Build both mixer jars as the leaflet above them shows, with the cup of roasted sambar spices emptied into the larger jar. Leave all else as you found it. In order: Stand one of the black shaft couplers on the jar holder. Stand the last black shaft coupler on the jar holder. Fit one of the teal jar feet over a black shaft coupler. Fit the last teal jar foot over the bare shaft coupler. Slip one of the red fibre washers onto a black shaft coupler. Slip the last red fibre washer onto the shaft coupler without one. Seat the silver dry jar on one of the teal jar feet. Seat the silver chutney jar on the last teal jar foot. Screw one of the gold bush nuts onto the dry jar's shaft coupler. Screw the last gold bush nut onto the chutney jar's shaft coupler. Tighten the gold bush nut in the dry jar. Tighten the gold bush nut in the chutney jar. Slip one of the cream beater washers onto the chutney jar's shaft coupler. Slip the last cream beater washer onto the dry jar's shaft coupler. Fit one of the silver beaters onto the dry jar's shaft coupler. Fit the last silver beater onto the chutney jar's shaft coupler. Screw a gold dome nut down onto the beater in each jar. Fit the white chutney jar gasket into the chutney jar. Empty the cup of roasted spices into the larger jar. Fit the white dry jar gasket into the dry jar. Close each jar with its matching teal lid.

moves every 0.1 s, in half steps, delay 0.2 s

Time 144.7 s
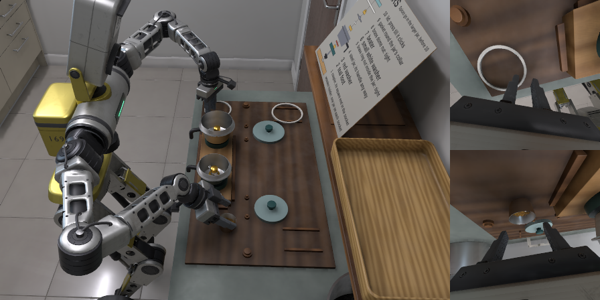C545 R506740430567573512483500598072e427684368 L489747558500600500446500416026e446686615

R496532502 L500518500
R498544502e510518501 L500526500
R500546502e508522499 L502526500
R500538500e508516501 L502522500
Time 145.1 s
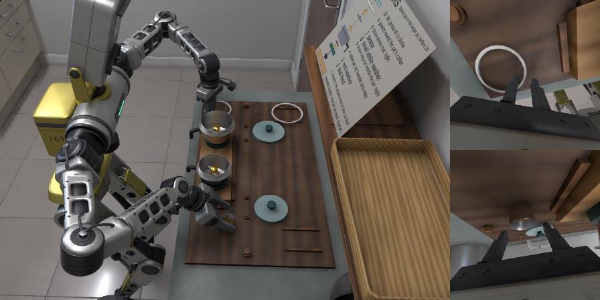C545 R506746430567573512483500598072e428686368 L489750558500600500446500416026e446687615

R500526500 L500516500
R500512500 L500508500
R500506500
hold
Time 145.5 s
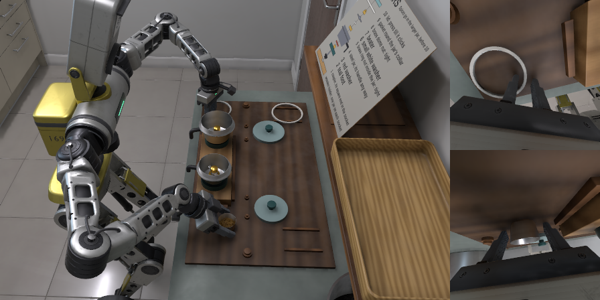C545 R506752430567573512483500598072e429689368 L489754558500600500446500416026e446688615

R500500500500500500460 L500500500500500500474
R500500500500500500460
R500500500500500500460
R500500500500500500490
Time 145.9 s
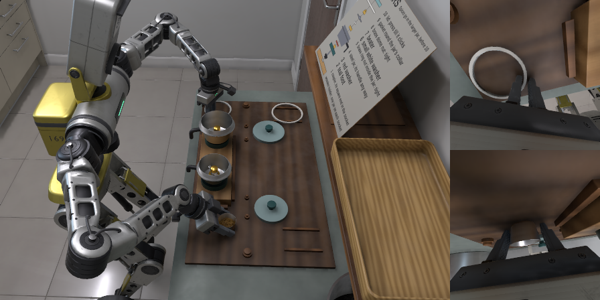C545 R506752430567573512483500598052e429689368 L489754558500600500446500416005e447688615

R500500500500500500490
R500500500500500500490
hold
hold
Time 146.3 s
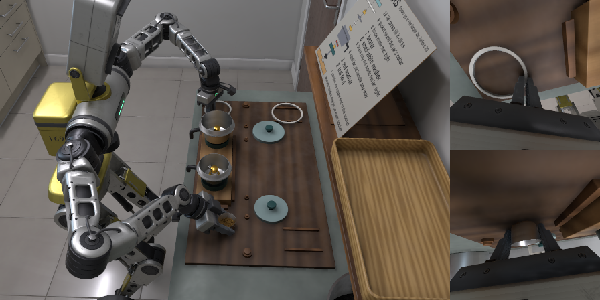C545 R506752430567573512483500598052e429689368 L489754558500600500446500416005e447688615

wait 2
L500476498
L501448494
L500418480
L499402462
L498398437498500502500e540452467
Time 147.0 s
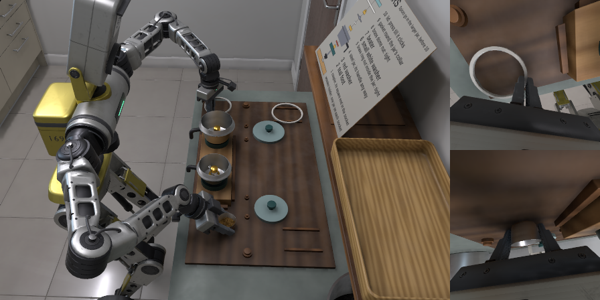C545 R506752430567573512483500598052e429689368 L489744556500600500447500415005e447685615

L498404419
L498414403498500502500
L497426391496500503500
L496440383e563450415
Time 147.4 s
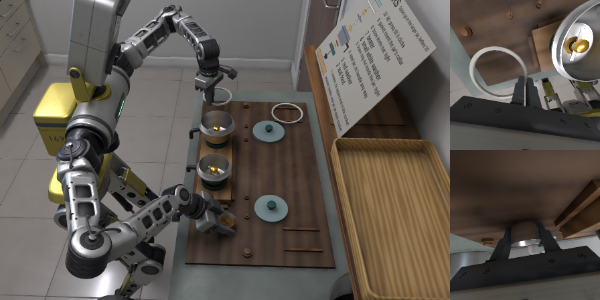C545 R506752430567573512483500598052e429689368 L489723540499600499447499415005e458675605

L497448379496500502500e556450406
L497458375496500502500e550458399
L497466373496500502500e545468393
L498474371496500502500e538474388
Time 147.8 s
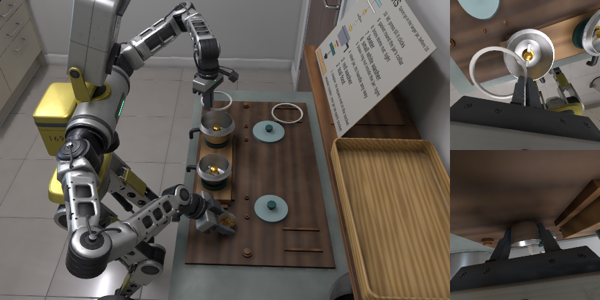C545 R506752430567573512483500598052e429689368 L488711511497600496447495416005e470665585

L496480369496500502500e528480385
L496490369496500502500e520488382
L498500369494500501500e514496383
L499512373494502501500e508506384
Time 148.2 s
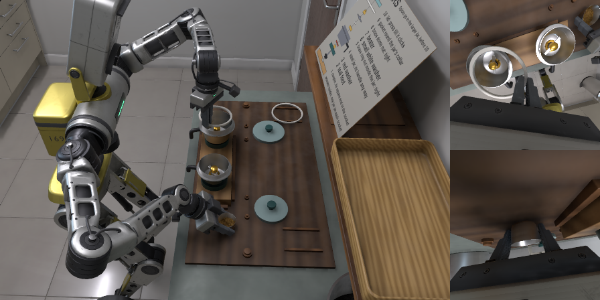C545 R506752430567573512483500598052e429689368 L488707486496600494447493416005e477660560

L498526381e501516391
L497540405496500502500e498522413
L500550434
L502548466
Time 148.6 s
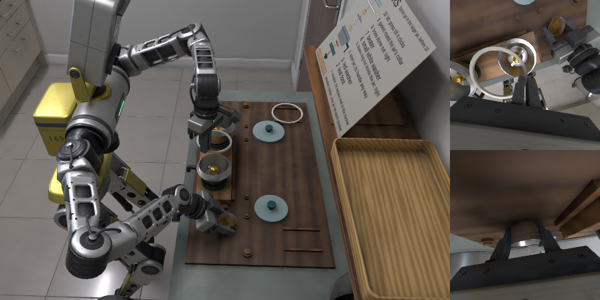C545 R506752430567573512483500598052e429689368 L487713460494599491447489416005e478663537

L502538486
L502522498
hold
hold
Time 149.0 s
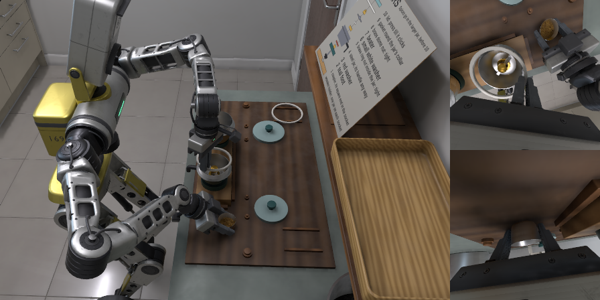C545 R506752430567573512483500598052e429689368 L487720457494599491447489416005e478667533

hold
L498510502
L498522502
L498526502
L500522502
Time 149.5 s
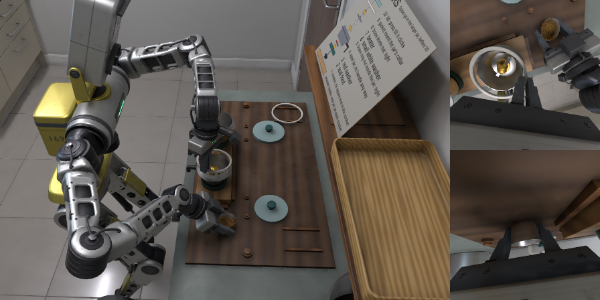C545 R506752430567573512483500598052e429689368 L487723457494599491447489416005e479668534

L500514500
hold
L500500500
hold
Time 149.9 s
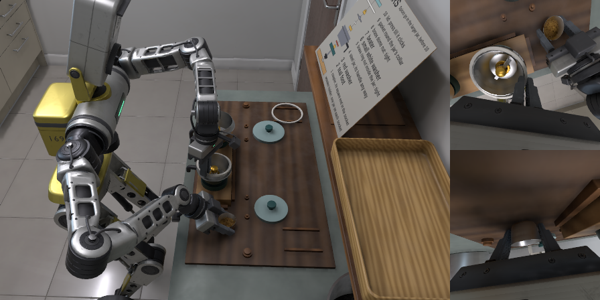C545 R506752430567573512483500598052e429689368 L487725457494599491447489416005e480669534

L500500500500500500513
L500500500
hold
hold
R500496500 L502498502500498500500
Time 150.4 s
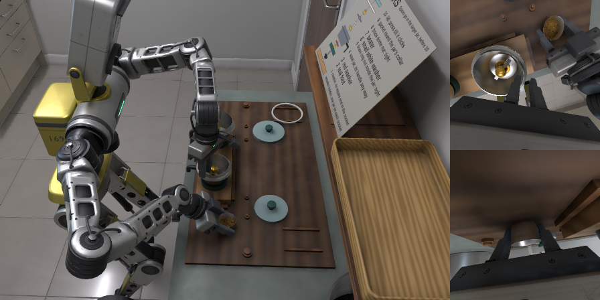C545 R506752430567573512483500598052e429689368 L487725457494599491447489416018e480669534

R500484500 L508486513502494500500
R500466502500498500500 L516476530502486500500
R499444508500496500500 L533476556502472502500
R498428518500492500500 L548482582504460502500
R498418534500482500500 L559492598506452503500
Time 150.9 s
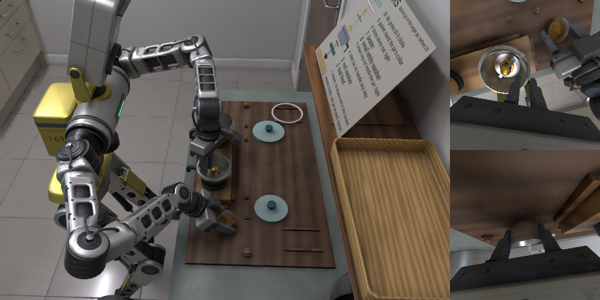C545 R506745431567573513481500598052e427687368 L491721464495599491456490411018e480667539

R498416550500472500500e509466505 L560500604506450503500e498490580
R496422568500464500500e519458510 L562506606506448503500
R494430582500458500500 L564506606506448501508
R491442592500452500500 L564510606506448501500
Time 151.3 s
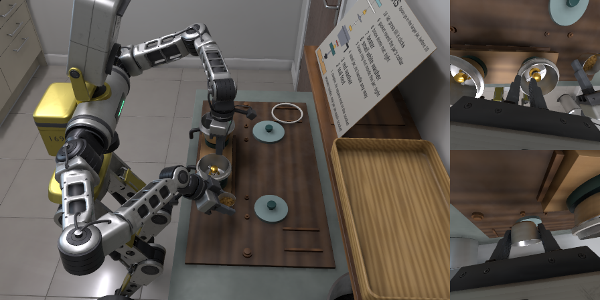C545 R505730439564573523467500594052e429681369 L502721482495600493487492401018e480665557

R490450596500448500500 L564512604504448500500
R490460600500446500500 L562516604504448500500
R489466603502446500500 L562518604504450500500
R487474605502444500500e563474544 L564520604506450501500e489508541
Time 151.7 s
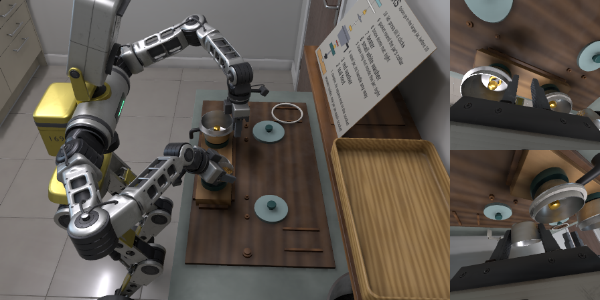C545 R503717461550574546432500573052e438674374 L516723508497600495530496405026e478667571

R485478605500442500500 L562520604506450501500e490508533
R485484605500440500500 L562522604504448500500e492514529
R485488605500440500500 L562526604504448500500e493518525
R485494605502442498500 L562528602504450498500
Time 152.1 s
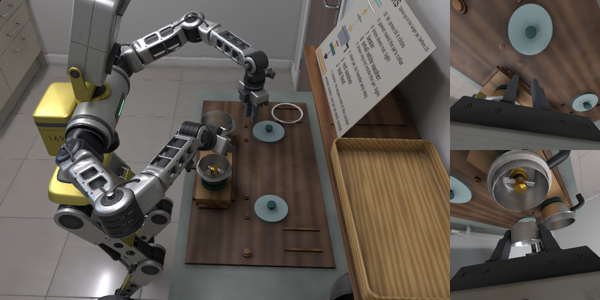C545 R500712481530574561410500544052e453670385 L528727528498600497559499419026e476670579

R484498601502442498500 L560530600504452498500
R485502591500446500500 L557534598502452498500
R486504581500454500500 L553538591502456498500
R488508567502462500500 L543538574502464498500
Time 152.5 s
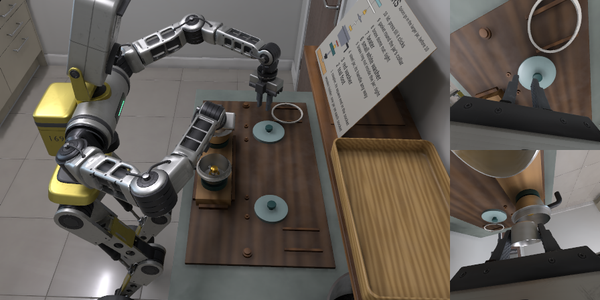C545 R497711503502573568400500503052e468674402 L541733549499600498584500446026e476675581

R492512551502470500500 L532538552502474498500
R496514534500478498500 L519536528502484498500
R497514522500486498500 L509530511
R499508510 L504516502
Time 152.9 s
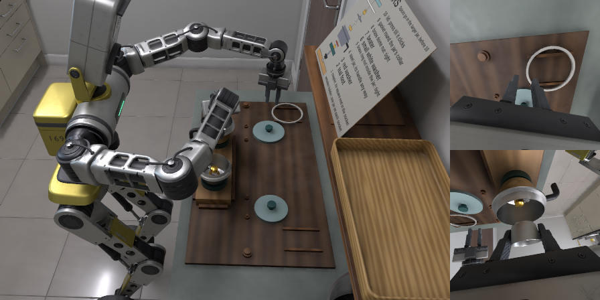C545 R495714517483573566403500475052e475679414 L549742564500600499595500470026e479682578

hold
L500500500
hold
R498500500500502502500 L500500500
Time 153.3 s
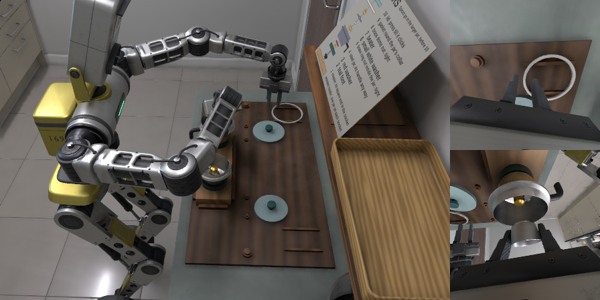C545 R494715518481573566404500472052e476680416 L550745565500600500595500470026e479683578

R492500499496514514500 L500506500
R482500496491530527500 L500512500
R472498497487548543500e489468489 L500518500
R464498500485564557500e485458488 L498520500
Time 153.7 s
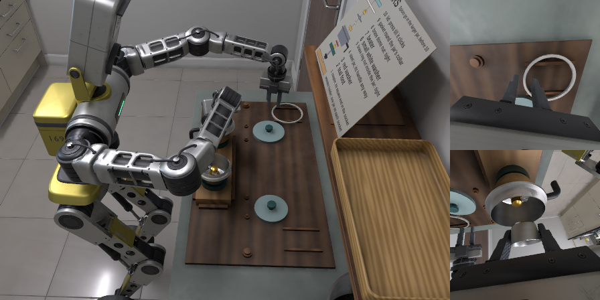C545 R493715518481573565402490483052e475678415 L550746565500600500595500470026e479684578

R463500504482574566500e486454496 L498522500
R469500508479578570500e487452505 L500520500
R482500514479578572500e490454515 L502514500
R496500514481578570500 L500508500
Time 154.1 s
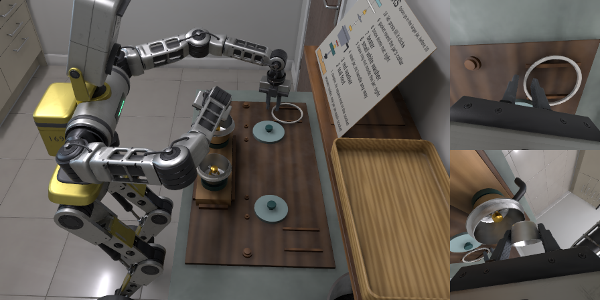C545 R485715518481573565421449534052e472669414 L549750565500600500595500470026e479686578

R506498513484570565500 L500504500
R509498511485562557500
R511500509488556553500
R509500509492554549500
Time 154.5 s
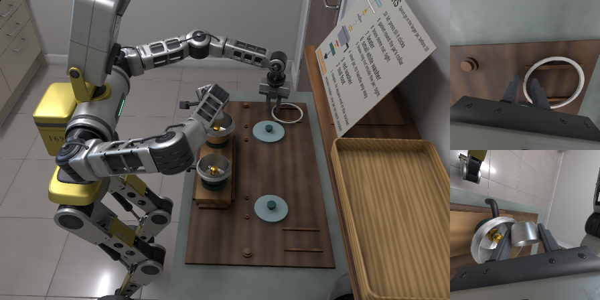C545 R486714521481573566479431569052e471662418 L549751565500600500595500470026e479686578

R511498507496550550500
R511496505502548553500
R514498504507544555500
R514498502511542556500
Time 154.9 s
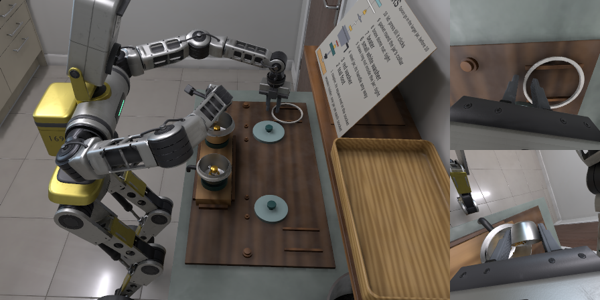C545 R488714523480568571532436570052e471661419 L549751565500600500595500470026e479686578

R514502500515536556500
R512504497520530555500
R513502495522524549500
R509500495525518543500
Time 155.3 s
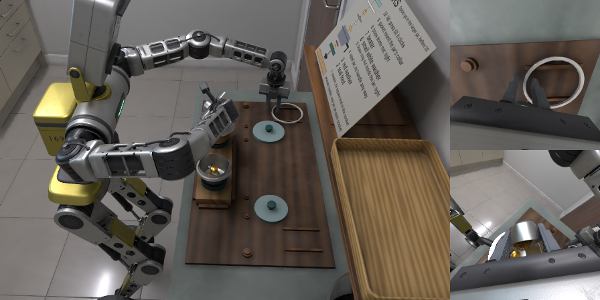C545 R491714523476550583572452550052e473670414 L549751565500600500595500470026e479686578

R507496495528512538500
R507494493527508529500
R505494493523504523500
R503494494518502516500 L500500500500500500474
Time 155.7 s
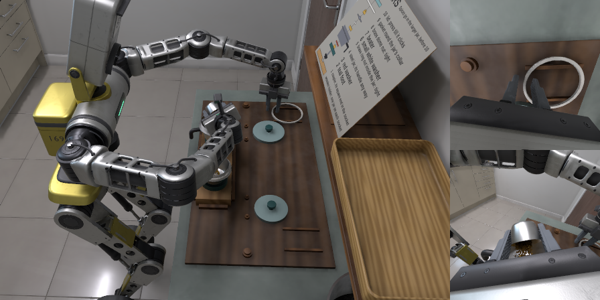C545 R493714522474526593588467534052e473685408 L550751565500600500595500470026e479686578

R502496498511500507500
R500498500504500502500 L500502500
hold
R500500500500500500500
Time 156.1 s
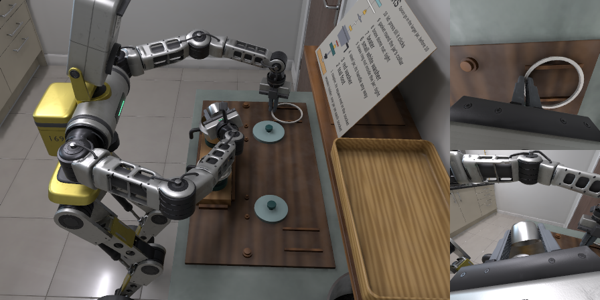C545 R493713521473516595591471531052e473691407 L550751565500600500595500470005e479686578

hold
hold
hold
R498478496498500496500 L498488500
